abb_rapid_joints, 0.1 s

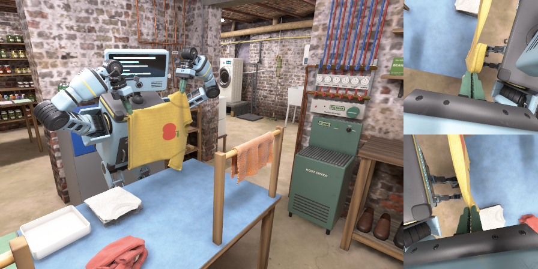R joints 148 45 -64 111 135 -105 -8, 330 -162 1228, -1 28 -96, 100 5 0, 4. L joints 151 40 -58 101 137 -113 -1, 322 167 1292, 1 -30 -96, -100 -4 0, 3. Torso joints 385. Base. Camera 1345 -670 1478, -68 66 -32, 70 72 1
T_ROB_R: MoveAbsJ [147.6,45.0,-63.8,111.4,134.7,-105.2,-7.8], vmax, fine, tool0;
T_ROB_R: g_MoveTo 4.1;
T_ROB_L: MoveAbsJ [151.2,40.0,-57.8,101.2,136.7,-113.2,-0.7], vmax, fine, tool0;
T_ROB_L: g_MoveTo 3.3;
Set_torso [385.1];
Set_base [0.0,0.0,0.0];

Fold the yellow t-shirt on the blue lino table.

T_ROB_R: MoveAbsJ [145.7,44.9,-66.5,111.3,131.1,-104.5,-10.6], vmax, fine, tool0;
T_ROB_R: g_MoveTo 0.0;
T_ROB_L: MoveAbsJ [148.6,40.0,-59.0,101.8,133.3,-113.2,-3.0], vmax, fine, tool0;
T_ROB_L: g_MoveTo 0.8;
